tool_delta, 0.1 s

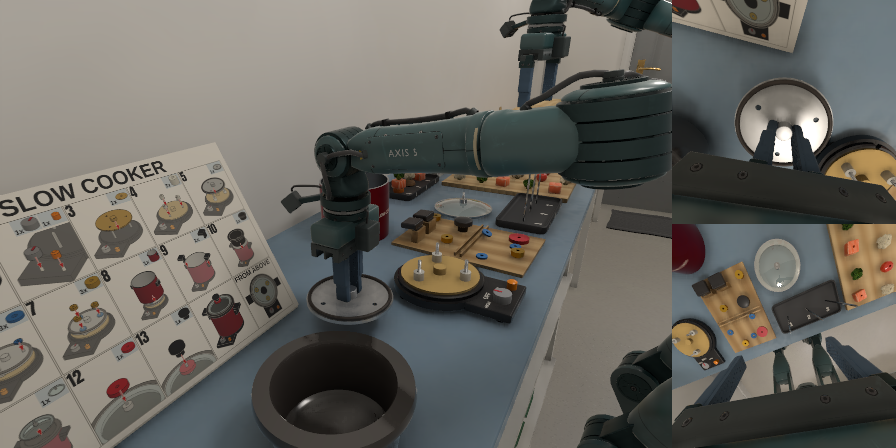R 404 112 896, 0 100 0, 70 0 71, 110. L 5 337 554, 0 100 0, 57 0 82, 21. Base. Camera 399, -2 38 92, 100 4 0

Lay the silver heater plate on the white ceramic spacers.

R500500500 L484531470500500500479 B500500500
